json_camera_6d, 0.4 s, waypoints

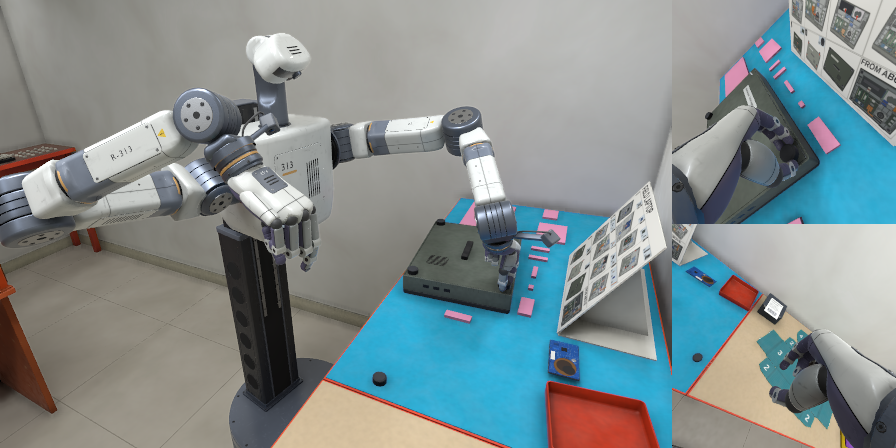R -61 50 605, 5 91 41, 86 17 -49, 15, tips 15 25 125, 15 68 125, 6 43 74, -10 41 66, -22 39 60. L 393 133 993, 5 91 41, -53 38 -76, 21, tips 16 -28 124, 24 -65 126, 6 -64 125, -10 -43 56, -22 -42 50. Base. Camera 628, -5 -91 -41
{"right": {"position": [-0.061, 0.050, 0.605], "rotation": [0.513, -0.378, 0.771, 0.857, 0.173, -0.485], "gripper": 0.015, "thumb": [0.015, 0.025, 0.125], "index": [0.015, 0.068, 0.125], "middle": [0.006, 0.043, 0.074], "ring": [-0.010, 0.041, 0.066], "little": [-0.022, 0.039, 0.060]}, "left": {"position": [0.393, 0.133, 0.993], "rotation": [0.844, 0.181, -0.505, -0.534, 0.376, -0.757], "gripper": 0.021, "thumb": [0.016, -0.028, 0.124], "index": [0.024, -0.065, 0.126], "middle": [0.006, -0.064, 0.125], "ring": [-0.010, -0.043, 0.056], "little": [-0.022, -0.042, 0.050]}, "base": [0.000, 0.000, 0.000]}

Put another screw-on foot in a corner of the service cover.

{"right": {"position": [-0.061, 0.049, 0.605], "rotation": [0.513, -0.378, 0.771, 0.857, 0.173, -0.485], "gripper": 0.015, "thumb": [0.015, 0.026, 0.125], "index": [0.015, 0.068, 0.125], "middle": [0.006, 0.043, 0.075], "ring": [-0.010, 0.041, 0.066], "little": [-0.021, 0.039, 0.060]}, "left": {"position": [0.393, 0.139, 0.996], "rotation": [0.848, 0.185, -0.496, -0.527, 0.376, -0.762], "gripper": 0.007, "thumb": [0.017, -0.043, 0.120], "index": [0.023, -0.055, 0.123], "middle": [0.006, -0.057, 0.122], "ring": [-0.010, -0.042, 0.056], "little": [-0.021, -0.042, 0.051]}, "base": [0.000, 0.000, 0.000]}
